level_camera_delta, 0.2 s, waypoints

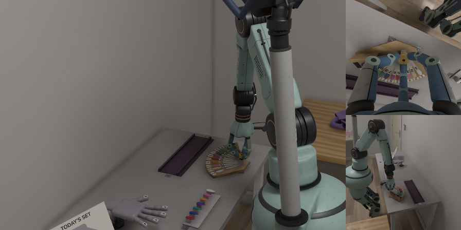R 249 913 1687, 0 100 -1, -57 -1 -82, 20, tips 0 -18 146, 16 9 146, -15 9 146. Base. Camera 1753, -1 40 92, 100 3 0

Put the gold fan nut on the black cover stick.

R500499500500553500485t501512495i483491491m515493492
